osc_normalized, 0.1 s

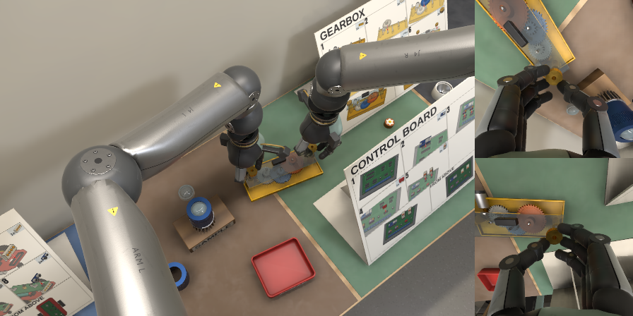R 574 -85 92, 0 1 -100, 24 -97 -1, 13, tips 0 -15 144, 23 14 146, 0 16 146, -23 7 144. L 568 85 93, 0 -1 -100, -84 54 0, 10, tips 0 14 144, 23 -15 147, 0 -14 147, -23 -8 144. Base. Camera 157 172 961, 45 -7 -89, -25 -97 -5

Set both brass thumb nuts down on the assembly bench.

[0.000, 0.003, 0.022, 0.000, 0.000, 0.000, 0.99, 0.000, -0.009, 0.004, 0.000, 0.010, 0.002, 0.000, 0.009, 0.002, 0.000, 0.006, 0.001, 0.000, -0.001, 0.022, 0.000, 0.000, 0.000, 1.00, 0.000, 0.011, 0.007, 0.000, 0.000, 0.000, 0.000, -0.006, 0.003, 0.000, -0.007, 0.002, 0.000, 0.000, 0.000]
